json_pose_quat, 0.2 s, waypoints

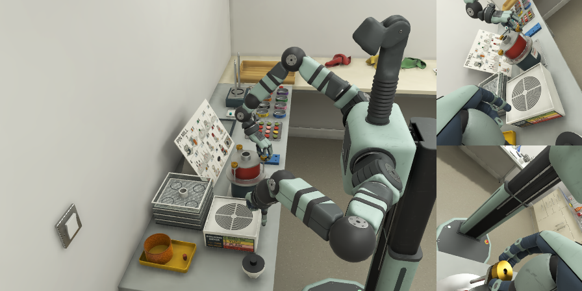R 414 -232 213, 0 0 -100, -85 52 0, 23, tips 13 22 104, 20 57 106, 6 59 105, -9 34 55. L 389 198 293, 0 0 -100, -49 87 0, 41, tips 13 -2 104, 12 -76 106, 5 -37 63, -8 -34 56. Base. Camera 303 1048 1118, 19 -81 -55, -98 -20 -5
{"right": {"position": [0.414, -0.232, 0.213], "rotation": [0.001, 0.490, -0.872, -0.002], "gripper": 0.023, "thumb": [0.013, 0.022, 0.104], "index": [0.020, 0.057, 0.106], "middle": [0.006, 0.059, 0.105], "ring": [-0.009, 0.034, 0.055]}, "left": {"position": [0.389, 0.198, 0.293], "rotation": [0.000, 0.253, -0.968, 0.001], "gripper": 0.041, "thumb": [0.013, -0.002, 0.104], "index": [0.012, -0.076, 0.106], "middle": [0.005, -0.037, 0.063], "ring": [-0.008, -0.034, 0.056]}, "base": [0.000, 0.000, 0.000]}

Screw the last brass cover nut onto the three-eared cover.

{"right": {"position": [0.414, -0.233, 0.212], "rotation": [0.002, 0.447, -0.894, -0.002], "gripper": 0.006, "thumb": [0.014, 0.033, 0.101], "index": [0.019, 0.048, 0.104], "middle": [0.005, 0.051, 0.103], "ring": [-0.009, 0.034, 0.053]}, "left": {"index": [0.013, -0.075, 0.106], "ring": [-0.008, -0.034, 0.055]}}
